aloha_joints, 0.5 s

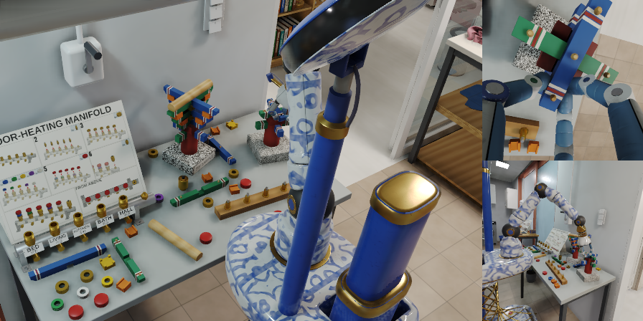R joints 18 28 -27 104 30 35 47, 486 -317 919, 30 -14 -94, -33 -94 4, 12, tips 0 -23 146, 10 6 144, -6 6 144. Torso joints 489. Base. Camera -528 791 1964, 56 -52 -64, -62 -78 9
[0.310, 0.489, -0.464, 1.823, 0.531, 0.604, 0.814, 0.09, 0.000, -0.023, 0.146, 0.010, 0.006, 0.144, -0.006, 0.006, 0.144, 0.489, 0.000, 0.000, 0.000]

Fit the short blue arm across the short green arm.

[0.312, 0.493, -0.460, 1.827, 0.536, 0.597, 0.810, 0.00, 0.000, -0.005, 0.138, 0.012, -0.003, 0.142, -0.007, -0.005, 0.142, 0.489, 0.000, 0.000, 0.000]
